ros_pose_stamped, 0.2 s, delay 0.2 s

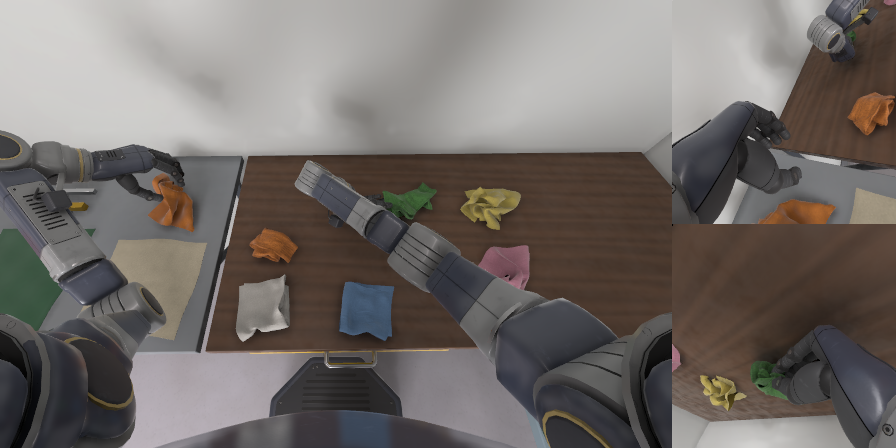R 546 -139 859, 18 -98 -12, -2 12 -99, 0, tips 15 39 124, 22 52 126, 4 49 126, -13 47 122, -28 49 109. L 495 372 1002, 15 -19 -97, -61 75 -25, 40, tips 15 -19 125, 21 -74 126, 4 -75 125, -12 -75 122, -28 -77 109. Base. Head 0 57. Camera 104 2 1471, 54 0 -84, 0 -100 0
right_pose: {position: {x: 0.5464, y: -0.1386, z: 0.8590}, orientation: {x: -0.068, y: 0.745, z: -0.661, w: 0.062}}
right_gripper: {position: 0.0000}
right_thumb: {thumb_x: 0.0154, thumb_y: 0.0388, thumb_z: 0.1244}
right_index: {index_x: 0.0220, index_y: 0.0520, index_z: 0.1261}
right_middle: {middle_x: 0.0037, middle_y: 0.0490, middle_z: 0.1263}
right_ring: {ring_x: -0.0125, ring_y: 0.0473, ring_z: 0.1217}
right_little: {little_x: -0.0278, little_y: 0.0491, little_z: 0.1094}
left_pose: {position: {x: 0.4953, y: 0.3721, z: 1.0016}, orientation: {x: -0.330, y: 0.936, z: -0.118, w: 0.039}}
left_gripper: {position: 0.0397}
left_thumb: {thumb_x: 0.0152, thumb_y: -0.0195, thumb_z: 0.1248}
left_index: {index_x: 0.0206, index_y: -0.0738, index_z: 0.1258}
left_middle: {middle_x: 0.0038, middle_y: -0.0746, middle_z: 0.1254}
left_ring: {ring_x: -0.0122, ring_y: -0.0753, ring_z: 0.1219}
left_little: {little_x: -0.0279, little_y: -0.0771, little_z: 0.1093}
base: {forward: 0.0000, left: 0.0000, turn_left: 0.000}
head: {pan: -0.001, tilt: 1.001}

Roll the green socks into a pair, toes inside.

right_pose: {position: {x: 0.5453, y: -0.1350, z: 0.8559}, orientation: {x: -0.068, y: 0.745, z: -0.661, w: 0.062}}
right_gripper: {position: 0.0004}
right_thumb: {thumb_x: 0.0208, thumb_y: 0.0789, thumb_z: 0.1012}
right_index: {index_x: 0.0187, index_y: 0.0289, index_z: 0.1142}
right_middle: {middle_x: 0.0057, middle_y: 0.0361, middle_z: 0.1183}
right_ring: {ring_x: -0.0125, ring_y: 0.0481, ring_z: 0.1216}
right_little: {little_x: -0.0278, little_y: 0.0494, little_z: 0.1093}
left_gripper: {position: 0.0393}
left_thumb: {thumb_x: 0.0153, thumb_y: -0.0195, thumb_z: 0.1248}
left_index: {index_x: 0.0206, index_y: -0.0740, index_z: 0.1259}
left_middle: {middle_x: 0.0038, middle_y: -0.0745, middle_z: 0.1251}
left_ring: {ring_x: -0.0122, ring_y: -0.0761, ring_z: 0.1218}
left_little: {little_x: -0.0278, little_y: -0.0776, little_z: 0.1093}
